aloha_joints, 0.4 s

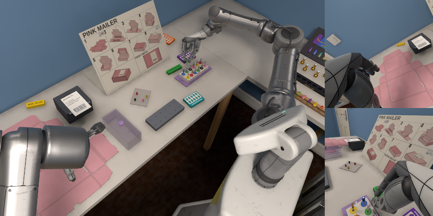R joints 62 97 -68 81 151 -63 -32, 560 -522 91, -18 49 -85, 89 44 6, 0, tips 17 41 135, 17 60 135, 7 49 68, -11 46 61. L joints 98 88 -55 109 -86 91 -134, 509 280 335, 0 0 -100, -100 0 0, 104, tips 9 10 133, 25 -112 135, 6 -113 135, -11 -113 131. Torso joints 518. Camera 143 417 977, 30 -54 -78, -82 -56 7
[1.708, 1.538, -0.962, 1.901, -1.502, 1.583, -2.340, 1.00, 0.009, 0.010, 0.133, 0.025, -0.112, 0.135, 0.006, -0.113, 0.135, -0.011, -0.113, 0.131, 1.079, 1.686, -1.190, 1.419, 2.639, -1.099, -0.566, 0.00, 0.017, 0.041, 0.135, 0.017, 0.060, 0.135, 0.007, 0.049, 0.068, -0.011, 0.046, 0.061, 0.518]

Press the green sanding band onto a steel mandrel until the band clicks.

[1.709, 1.538, -0.962, 1.901, -1.502, 1.584, -2.340, 1.00, 0.009, 0.010, 0.133, 0.025, -0.112, 0.135, 0.006, -0.113, 0.135, -0.011, -0.113, 0.131, 1.046, 1.658, -1.188, 1.373, 2.665, -1.125, -0.606, 0.00, 0.018, 0.049, 0.131, 0.018, 0.052, 0.133, 0.007, 0.049, 0.068, -0.011, 0.046, 0.060, 0.518]
